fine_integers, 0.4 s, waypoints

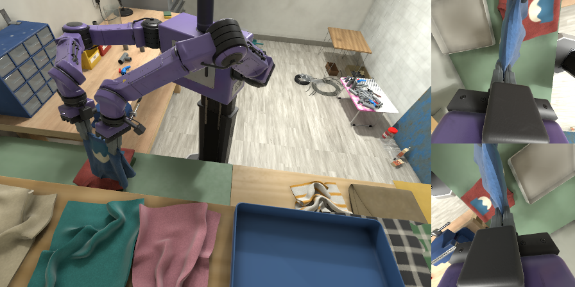R 551 -167 1084, 21 11 -97, 97 4 22, 7. L 545 -40 1084, 23 -12 -97, -97 -4 -22, 8. Base. Camera 794 460 1686, -58 -29 -76, -51 86 6
55113,-16697,108449,20908,22121,3539,717,54469,-4018,108379,-21831,21227,-3768,760,0,0,0

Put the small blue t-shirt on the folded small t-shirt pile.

67700,-20328,107241,15583,24739,6012,422,62408,-8758,107177,-23486,15640,-4903,535,-1,0,0
